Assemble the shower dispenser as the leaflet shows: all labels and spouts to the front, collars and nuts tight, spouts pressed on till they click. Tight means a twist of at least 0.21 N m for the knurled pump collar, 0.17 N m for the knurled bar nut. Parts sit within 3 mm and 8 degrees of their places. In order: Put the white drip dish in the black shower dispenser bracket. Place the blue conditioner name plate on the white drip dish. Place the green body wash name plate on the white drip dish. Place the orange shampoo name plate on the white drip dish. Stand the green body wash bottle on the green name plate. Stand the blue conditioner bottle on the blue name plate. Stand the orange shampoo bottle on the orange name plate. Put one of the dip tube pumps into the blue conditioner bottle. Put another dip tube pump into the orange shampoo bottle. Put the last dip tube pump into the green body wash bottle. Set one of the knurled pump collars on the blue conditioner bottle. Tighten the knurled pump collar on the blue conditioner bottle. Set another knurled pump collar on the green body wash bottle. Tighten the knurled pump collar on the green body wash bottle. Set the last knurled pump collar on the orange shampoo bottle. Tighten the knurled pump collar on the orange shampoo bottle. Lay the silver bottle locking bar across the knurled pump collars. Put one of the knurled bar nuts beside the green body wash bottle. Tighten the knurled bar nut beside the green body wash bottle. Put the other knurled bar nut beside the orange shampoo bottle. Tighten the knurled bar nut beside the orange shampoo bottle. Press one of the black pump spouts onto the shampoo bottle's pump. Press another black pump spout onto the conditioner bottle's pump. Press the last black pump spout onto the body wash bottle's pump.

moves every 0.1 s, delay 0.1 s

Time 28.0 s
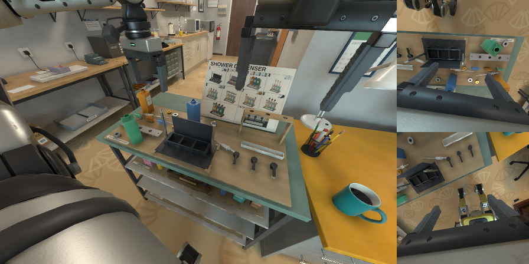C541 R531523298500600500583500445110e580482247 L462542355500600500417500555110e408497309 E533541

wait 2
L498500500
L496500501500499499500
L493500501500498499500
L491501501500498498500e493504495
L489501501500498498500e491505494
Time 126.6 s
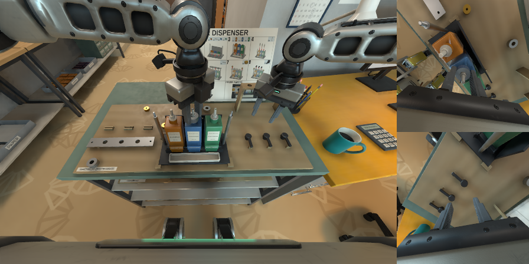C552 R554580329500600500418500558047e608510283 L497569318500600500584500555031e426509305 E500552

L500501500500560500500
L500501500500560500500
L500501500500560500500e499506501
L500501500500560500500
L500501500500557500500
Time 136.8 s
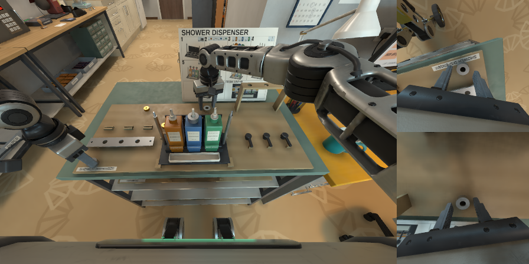C552 R510602365500600500404500473047e553531308 L412597299499600501413499549048e370528241 E500552

R500506500
R500502500500501500472
hold
R500500500500500500500
hold
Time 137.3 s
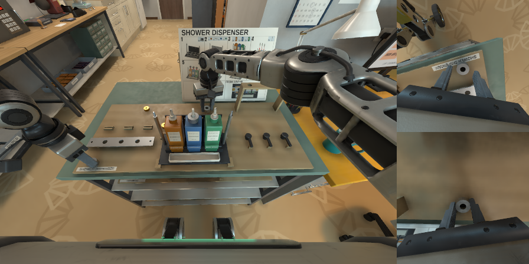C552 R510604365500600499404500473031e552532308 L412597299499600501413499549048e370528241 E500552

R500499500
R500494500
R500487499
R500476494500498500500
R499465489500496500500e515473500
R499454484500495500500 L500500500
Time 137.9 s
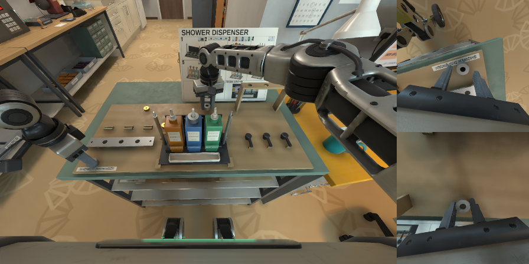C552 R510598363500600500404500472031e555529308 L412597299499600501413499549048e370528241 E500552

R498448479499494500500
R498445476499493500500
R498446476499492500500e515468493
R499448474500491500500e514468492
R500451470500489500500e515470490
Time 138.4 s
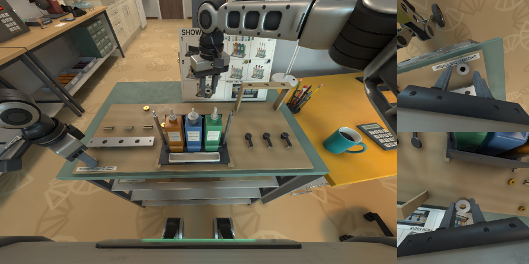C552 R509571353500600500408500461031e564511306 L412597299499600501413499549048e370528241 E500552

R502456464499484500500e518475489
R504462459499480500500e520479488
R504474455499478500500e522485489
R504488454499478500500e521492491
R504508459499479500500e518501495
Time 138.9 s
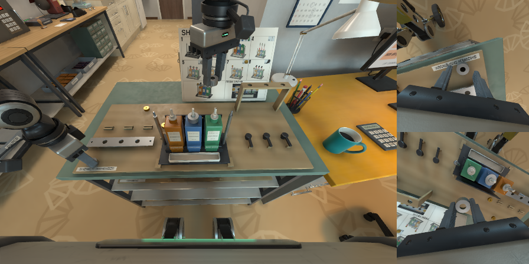C552 R510550333500600501424500435031e575499300 L412597299499600501413499549048e370528242 E500552

R503524467499482500500
R501531479499488500500
R500530488499494500500
R500523495
R500515499
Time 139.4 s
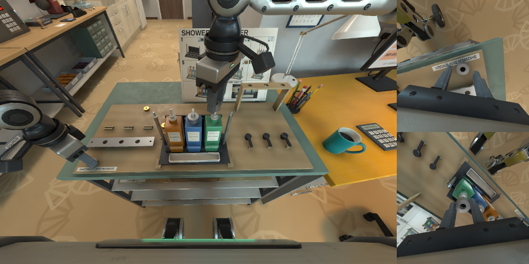C552 R512562318500600500444500417031e581504300 L412597299499600501413499549048e370528242 E500552

R500507500
hold
hold
R500501500501496500500
R501503500501492500500
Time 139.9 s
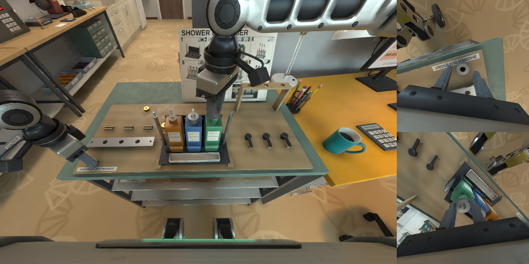C552 R512565318500600500444500417031e581505300 L412597299499600501413499549048e370528242 E500552

R501505500500491500500e500501500
R500505500500496500500
R500504500500520500500
R500504499500545500500e499493498
R500504499500557500500e498491498
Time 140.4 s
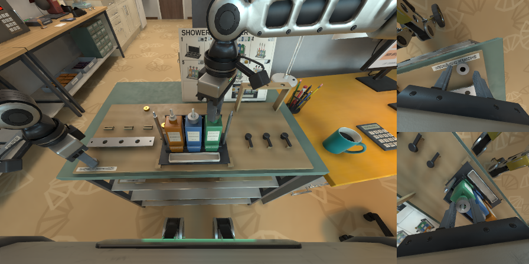C552 R512567318500600500435500424031e581504300 L412597299499600501413499549048e370528242 E500552

R500505500500560500500e498492498
R500506500500560501500e498493498
R500506499500560501500e498492497
R500502499500560500500e497490497
R500502500499560500500
